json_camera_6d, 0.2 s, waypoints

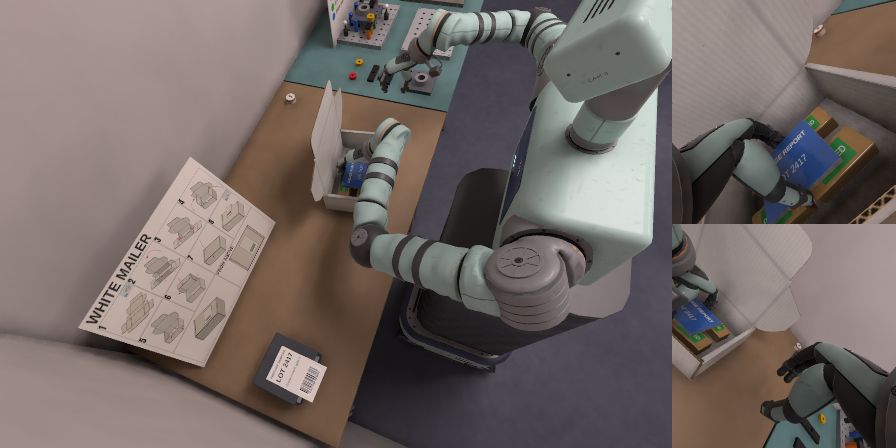R 165 -382 990, 7 43 90, -98 -15 15, 37, tips 13 14 104, 18 64 106, 3 64 105. L 64 -156 1026, 12 44 89, 97 13 -20, 68, tips 12 -1 105, 17 -82 105, 3 -83 105. Base. Camera 896, -12 -44 -89
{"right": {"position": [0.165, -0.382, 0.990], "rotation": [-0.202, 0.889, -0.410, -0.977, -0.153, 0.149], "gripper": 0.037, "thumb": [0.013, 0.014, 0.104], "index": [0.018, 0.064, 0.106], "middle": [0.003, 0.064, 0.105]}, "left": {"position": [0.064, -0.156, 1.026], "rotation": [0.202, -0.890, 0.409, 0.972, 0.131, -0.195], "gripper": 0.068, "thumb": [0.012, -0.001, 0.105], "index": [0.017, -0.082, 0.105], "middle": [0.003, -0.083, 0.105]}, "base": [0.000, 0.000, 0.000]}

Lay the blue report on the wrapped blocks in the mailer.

{"right": {"position": [0.166, -0.382, 0.991], "rotation": [-0.197, 0.892, -0.408, -0.977, -0.143, 0.158], "gripper": 0.038, "thumb": [0.013, 0.014, 0.104], "index": [0.018, 0.063, 0.106], "middle": [0.003, 0.065, 0.106]}, "left": {"position": [0.065, -0.156, 1.026], "rotation": [0.207, -0.891, 0.403, 0.970, 0.136, -0.200], "gripper": 0.071, "thumb": [0.012, 0.001, 0.104], "index": [0.018, -0.083, 0.105], "middle": [0.003, -0.084, 0.105]}, "base": [0.000, 0.000, 0.000]}
